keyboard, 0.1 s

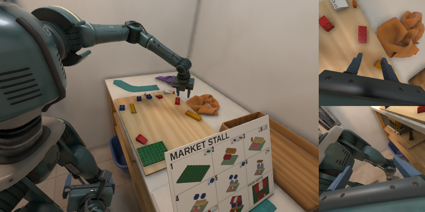R -199 510 282, -42 42 80, 89 35 28, 110. L 178 438 770, 19 93 31, 94 -9 -31, 50. Base. Camera 1361, 5 57 82, 100 -8 0

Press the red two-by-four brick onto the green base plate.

L> a3 f9 w20 i1 q2 j1
